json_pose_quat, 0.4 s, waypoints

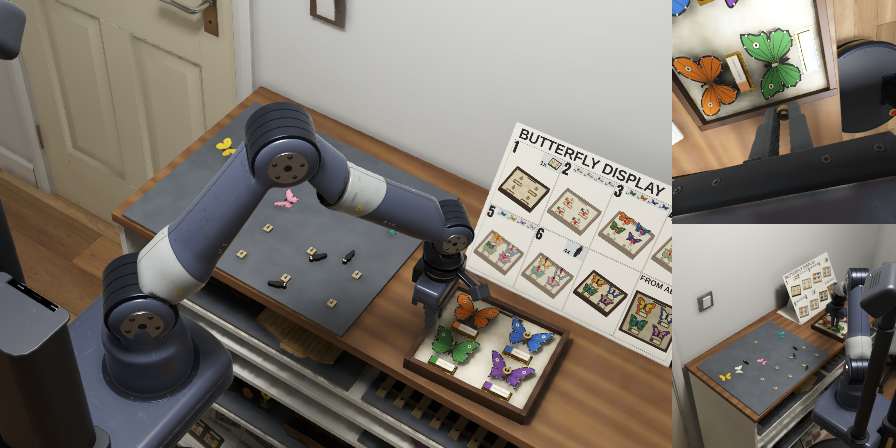R 406 -350 85, 0 0 -100, -100 -6 0, 13. Base. Camera -619 -777 1443, 59 37 -72, 55 -83 3
{"arm": {"position": [0.406, -0.350, 0.085], "rotation": [0.001, -0.726, 0.687, 0.001], "gripper": 0.013}, "base": [0.000, 0.000, 0.000]}

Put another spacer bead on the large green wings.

{"arm": {"position": [0.405, -0.397, 0.069], "rotation": [-0.001, -0.726, 0.687, -0.002], "gripper": 0.000}}
